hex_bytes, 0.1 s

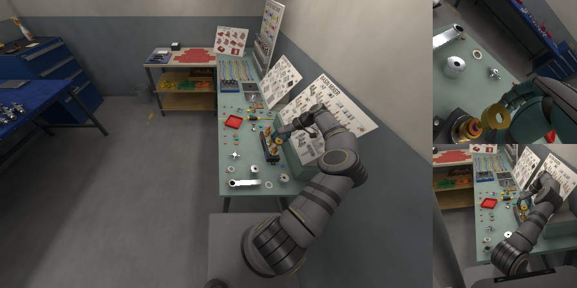R 329 572 500, 0 100 0, -99 0 15, 31, tips 12 17 104, 20 61 105, 5 60 105. Base. Head 0 50. Camera 1517, 0 77 64, 100 0 0

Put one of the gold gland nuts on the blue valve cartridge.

800800800800800800CB3800800800800800800800800800800800800800800
